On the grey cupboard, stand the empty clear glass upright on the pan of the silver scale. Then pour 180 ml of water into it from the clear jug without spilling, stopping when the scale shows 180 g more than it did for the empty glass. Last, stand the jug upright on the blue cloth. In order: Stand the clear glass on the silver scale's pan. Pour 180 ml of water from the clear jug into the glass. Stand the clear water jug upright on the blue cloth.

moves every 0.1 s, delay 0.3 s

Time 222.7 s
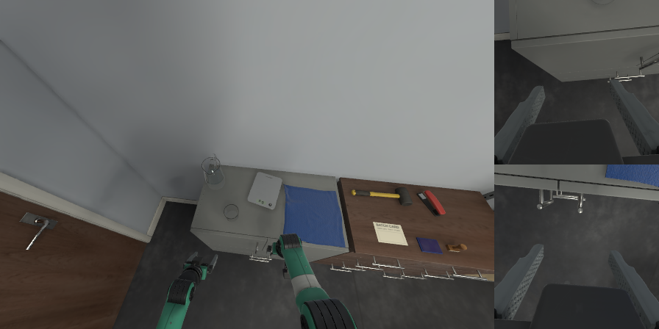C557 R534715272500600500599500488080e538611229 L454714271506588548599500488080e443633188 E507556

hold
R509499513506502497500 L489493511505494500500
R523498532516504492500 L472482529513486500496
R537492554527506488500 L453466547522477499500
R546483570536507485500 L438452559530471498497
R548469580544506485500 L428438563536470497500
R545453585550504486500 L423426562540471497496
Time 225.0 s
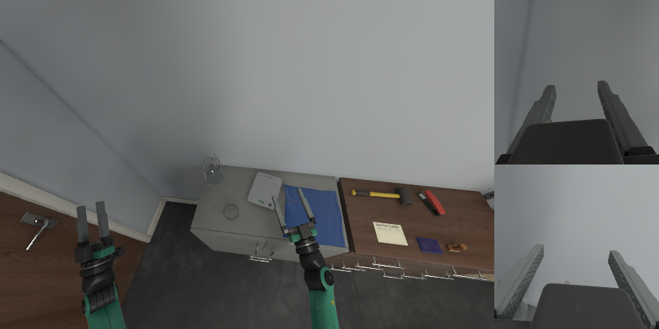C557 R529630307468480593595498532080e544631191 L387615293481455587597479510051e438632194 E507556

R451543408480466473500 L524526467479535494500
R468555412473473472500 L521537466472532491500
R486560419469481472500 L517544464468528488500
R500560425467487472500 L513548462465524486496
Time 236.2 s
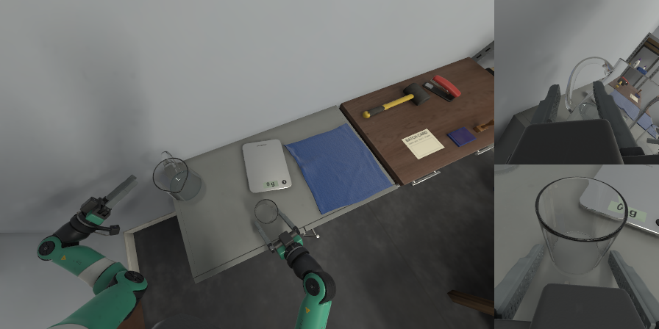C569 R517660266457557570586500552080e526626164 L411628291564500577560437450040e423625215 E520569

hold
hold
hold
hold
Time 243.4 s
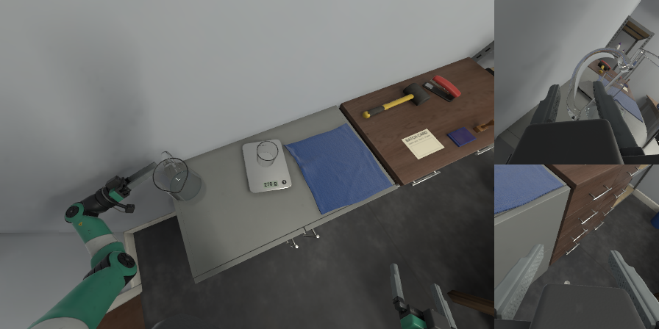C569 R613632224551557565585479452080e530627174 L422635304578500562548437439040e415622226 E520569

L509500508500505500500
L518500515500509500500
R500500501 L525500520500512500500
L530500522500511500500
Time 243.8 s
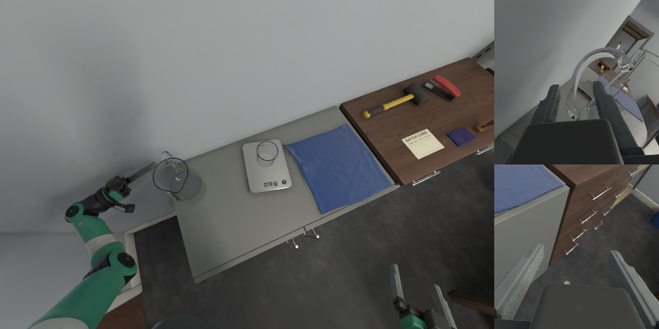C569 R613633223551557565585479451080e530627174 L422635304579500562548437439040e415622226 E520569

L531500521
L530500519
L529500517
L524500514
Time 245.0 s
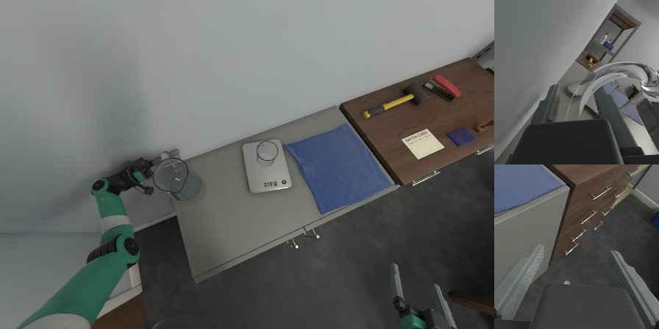C569 R613633224551557565585479451080e530627174 L440635317586499551539437433040e416619237 E520569

hold
hold
L499500500499500499500
hold
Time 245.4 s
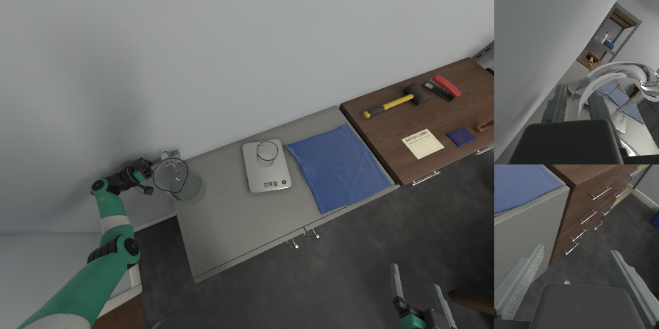C569 R613633224551557565585479451080e530627174 L440635316586500551540438433023e417619236 E520569

hold
L500500500
hold
hold
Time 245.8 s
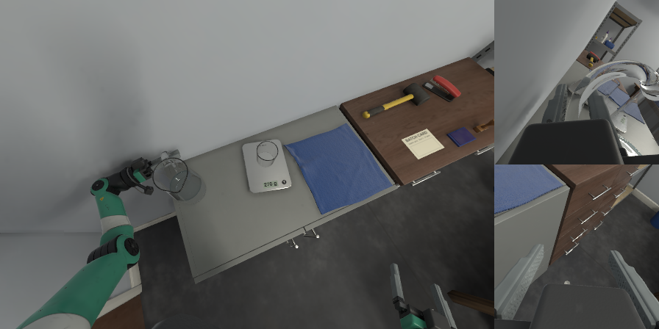C569 R613633224551556565585479451080e530627174 L440635316586500551540438432023e417619236 E520569

hold
L500498500497500498500
L499495499496499497500
L499490497494499496500
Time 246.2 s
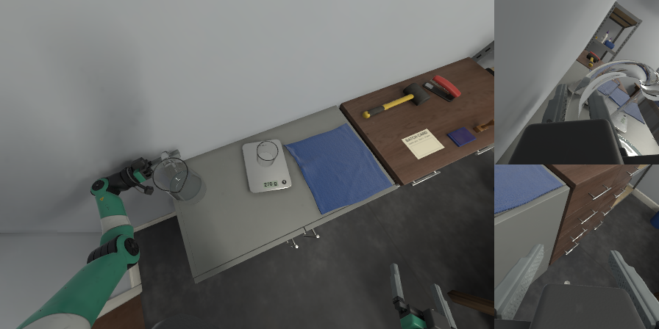C569 R613633224551557565585479451080e530627174 L440635316586500551540439432023e417619236 E520569

L498483496492497495500
L497477495491495494500
L494476495490492493500
L492477492491489493500
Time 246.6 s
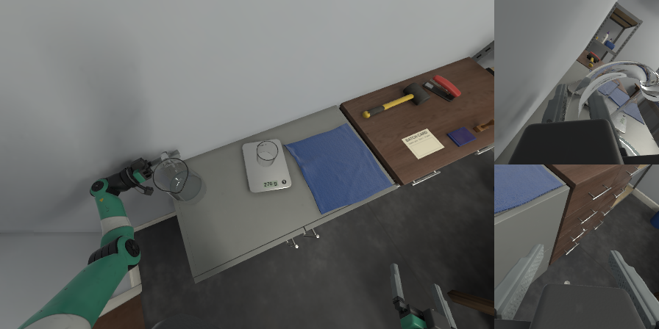C569 R613632224551557565585479451080e530627174 L440634316586500552541438433023e417619236 E520569

L489481490494486494500
L487484489496483495500
L486487487497481496500
L486489486497480496500
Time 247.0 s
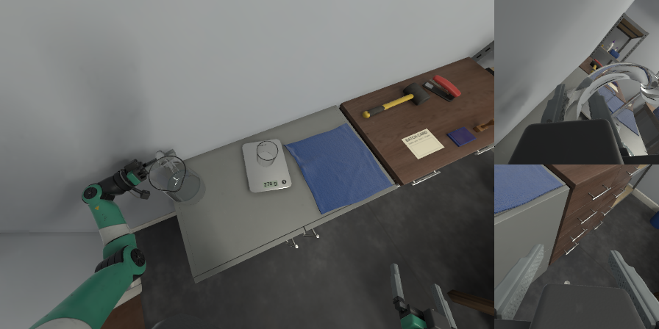C569 R613632224551557565585479451080e530627174 L438628314581501559544432441024e420622230 E520569

L486490485497480496500
L487490486497481496500
L489490487497484496500
L491492489497487496500
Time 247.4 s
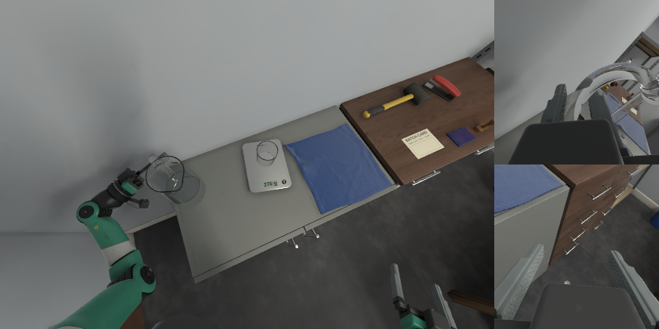C569 R613632224551557565585479451080e530627174 L434624310568500574554432450024e427625219 E520569

L494494492497491496500
L496495496
L498496499498497496500
hold
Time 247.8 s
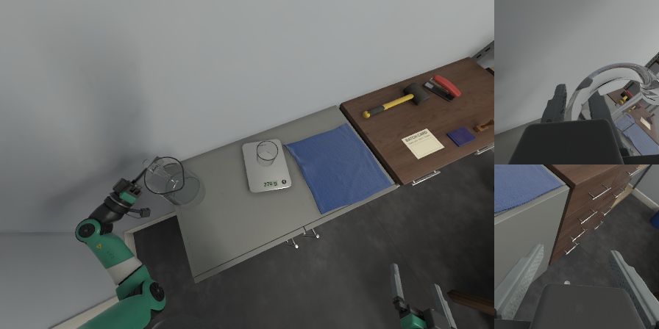C569 R612635222552557564584479451080e528629173 L430625305555500584561432460024e434629209 E520569

hold
hold
hold
B501498502
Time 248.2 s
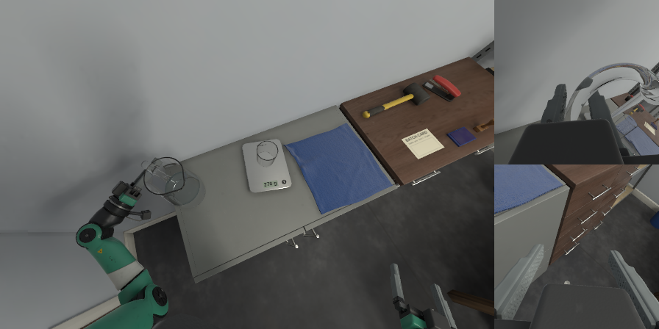C569 R613632224551557565585479451080e530627174 L430622305551500586563432463024e437627207 E520569

B503492508
B506484516
B511474526
B515466535
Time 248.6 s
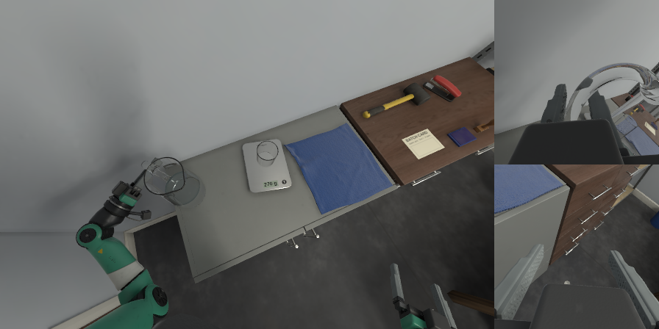C569 R613633224551557565585479452080e530627174 L430622305551500586563432463024e437627206 E520569

L501498501 B519458543
B522452549
B525446555
B527441561
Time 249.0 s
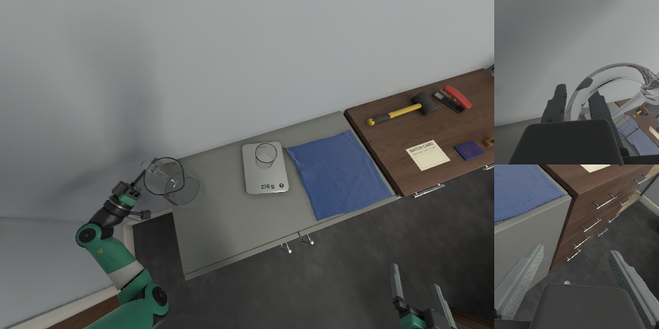C569 R614636222550557565586479453080e530631170 L430626300550500587564432463024e437631203 E520569

B530437566
B532434569
B533433570
B532432571
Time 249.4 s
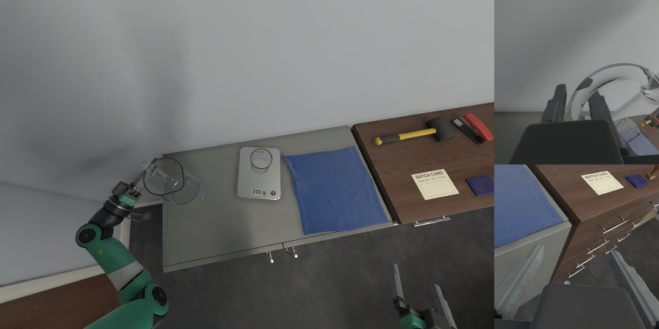C569 R618638229550557566586479453080e532632176 L433627306550500587564432464024e439632209 E520569

B532433570
B531434568
B530437565
B528441561
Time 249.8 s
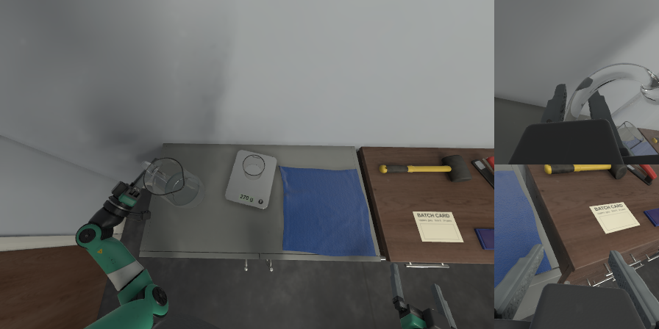C569 R619632224549557566586479454080e533626170 L434622299549500587564432464024e440626203 E520569

B525446556
B522452550
B518459543
B515467534
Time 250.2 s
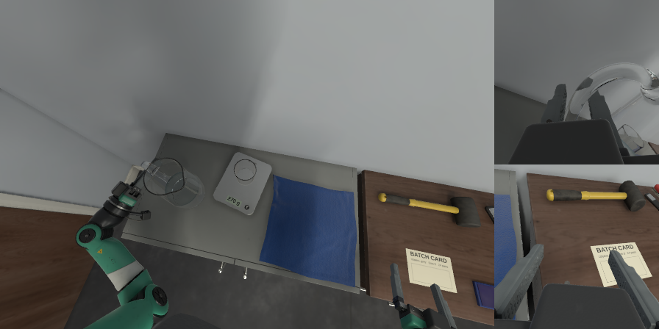C569 R613635222550557565586479453080e527629170 L429625301550500587564432463024e435629203 E520569

B511475525
B507484517
L499498501497500494500
L498498501496500494500
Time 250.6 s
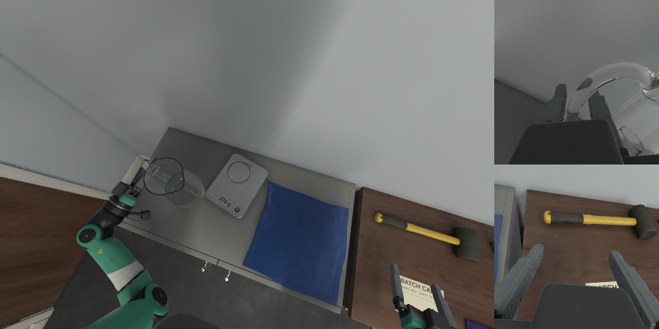C568 R614636225550557565585479453080e530630173 L430626303550500587563432463024e437630205 E520569

L498498501495500493500
hold
L500497501496500494500
hold
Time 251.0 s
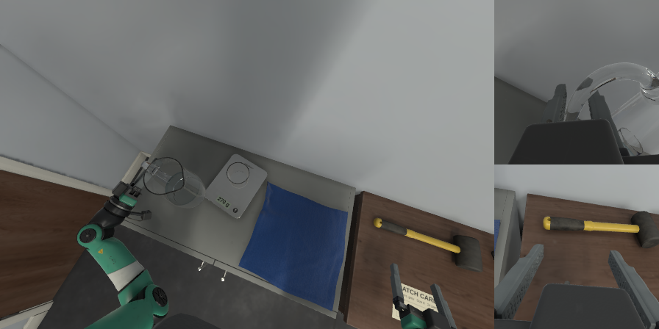C569 R612639222551557565585479451080e529633172 L429628304551500586562431463024e436633205 E520569

hold
hold
L500498501
L500498501497500495500
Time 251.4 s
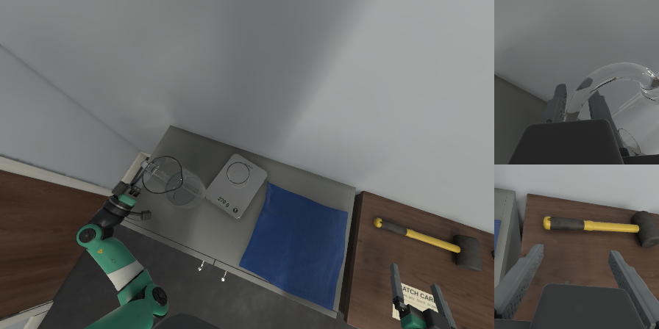C569 R612639222551557565585479451080e529633172 L429628304551500586561429464024e436633205 E520569

hold
hold
L500498500
hold
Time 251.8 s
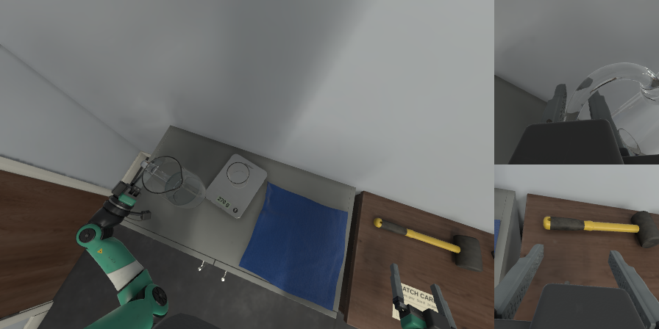C569 R612639222551557565585479451080e529633172 L429628304551500586561429464024e436633205 E520569

L500497501
L500497502
L501497505
L505498513
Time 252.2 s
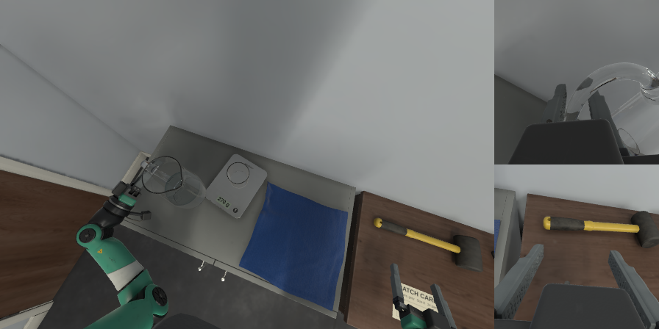C569 R612639222551557565585479451080e529633172 L429628304552500586560429464024e436633205 E520569

L510498522498499497500
L515496531499498499500
L518492536501497503500
L520487534504498508500
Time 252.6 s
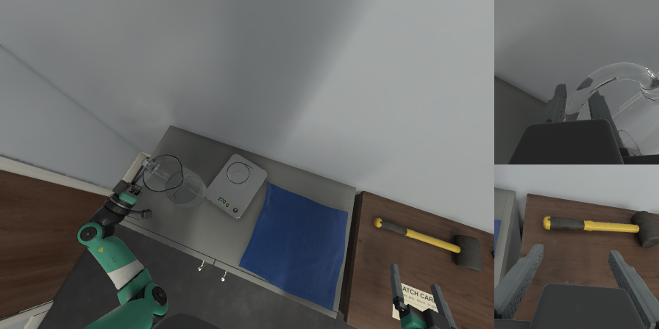C569 R612639222551557565585479451080e529633172 L430628305552500586560429464024e436633206 E520569

L519482530507498512500
L519479524509499515500
L518477519510499517500
L518477515510499518500
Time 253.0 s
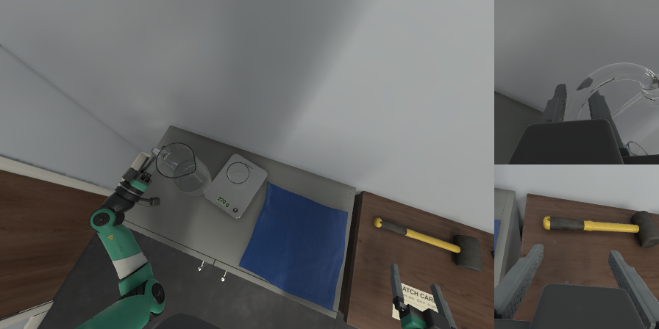C569 R612639222551557565585479451080e529633172 L435627315549501587566435463025e434633209 E520569

L517477513510499519500
L517480511510499519500
L516482509510499519500
L514485507511500519500
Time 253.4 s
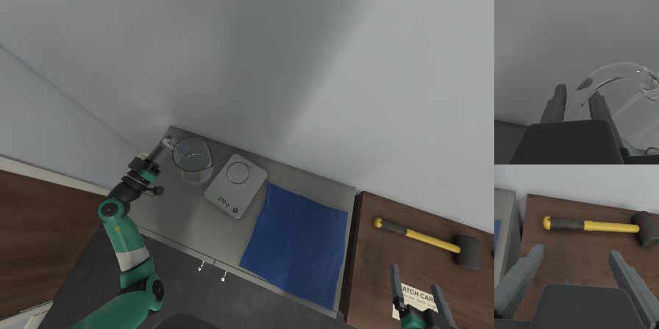C569 R612639222551557565585479451080e529633172 L441621321548501588579456457025e433633211 E520569

L513487506511500519500
L511489505511500520500
L510491505510500520500
L509492504510500520500
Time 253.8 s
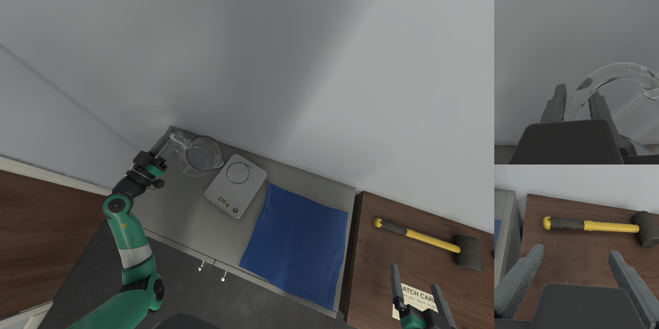C569 R612639222551557565585479451080e529633172 L446617323547501588587481454024e433633213 E520569

L508492503511500521500
L508492503511500521500
L508492502511500521500
L508492503511500521500
